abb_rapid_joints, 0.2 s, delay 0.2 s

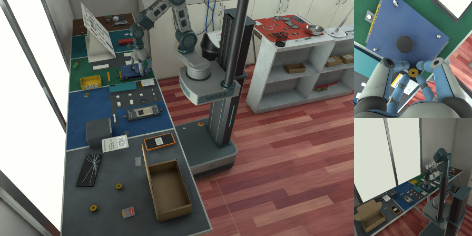R joints 82 -81 6 128 0 46 -166, 378 -169 53, 0 0 -100, -96 26 0, 32, tips 0 -25 157, 25 0 158, 0 25 157, -25 0 157. Torso joints 579. Base. Camera 587 1128 933, -23 -66 -71, -95 33 0
MoveAbsJ [82.0,-81.0,6.4,127.6,-0.1,46.2,-165.6], vmax, fine, tool0;
g_MoveTo 31.8;
Set_thumb [0.0,-25.4,157.5];
Set_index [25.3,0.0,157.5];
Set_middle [0.0,25.4,157.3];
Set_ring [-25.3,0.0,157.3];
Set_torso [578.9];
Set_base [0.0,0.0,0.0];

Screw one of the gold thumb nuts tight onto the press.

MoveAbsJ [81.8,-80.7,6.3,127.8,-0.1,46.1,-161.3], vmax, fine, tool0;
g_MoveTo 17.4;
Set_thumb [0.0,-18.4,157.5];
Set_index [21.6,0.0,157.7];
Set_middle [0.0,19.0,157.4];
Set_ring [-16.8,0.0,157.4];
